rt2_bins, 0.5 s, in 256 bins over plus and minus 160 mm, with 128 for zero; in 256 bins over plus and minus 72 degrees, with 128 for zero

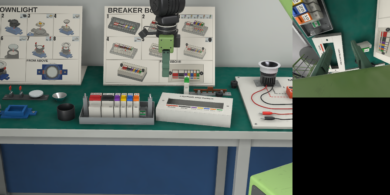R 899 11 116, 0 0 -100, 86 -50 0, 55. Base. Camera -426 755 744, 81 -41 -43, -45 -89 0

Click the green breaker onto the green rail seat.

0 149 56 116 128 128 126 120 128 128 128
